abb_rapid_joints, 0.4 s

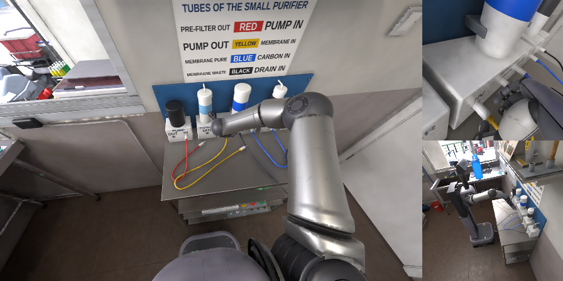R joints 115 20 33 93 73 58 -16, 590 -155 48, 38 19 -90, 23 -97 -11, 19, tips 14 17 91, 14 61 91, 5 37 63, -8 34 55. Torso joints 722. Base. Head -8 52. Camera 126 -12 608, 61 -8 -79, -14 -99 0
MoveAbsJ [115.2,20.4,33.2,93.0,73.3,57.8,-16.1], vmax, fine, tool0;
g_MoveTo 18.9;
Set_thumb [13.8,17.4,90.6];
Set_index [13.7,61.2,91.4];
Set_middle [4.8,36.7,63.5];
Set_ring [-8.2,33.6,55.1];
Set_torso [722.1];
Set_base [0.0,0.0,0.0];
Set_head [-8.0,52.0];

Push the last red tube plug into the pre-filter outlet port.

MoveAbsJ [116.9,9.7,39.3,93.1,85.2,73.9,-4.2], vmax, fine, tool0;
g_MoveTo 19.2;
Set_thumb [14.5,17.7,90.4];
Set_index [13.7,61.1,91.4];
Set_middle [4.7,36.7,62.5];
Set_ring [-8.2,33.6,55.2];
Set_head [-7.9,52.0];
